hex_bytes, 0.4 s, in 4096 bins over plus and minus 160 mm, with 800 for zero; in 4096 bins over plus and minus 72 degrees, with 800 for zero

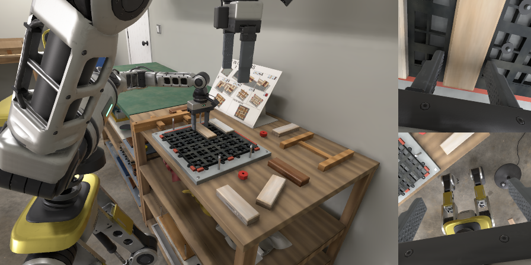R 75 106 488, 0 100 0, 15 0 -99, 110. L 12 465 958, 0 100 1, -85 0 -52, 54. Base. Camera 1364, 1 46 89, 100 -2 0

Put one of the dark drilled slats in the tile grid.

8008008008008008000006F67DC5BE7FC7FF73E6AD800800800
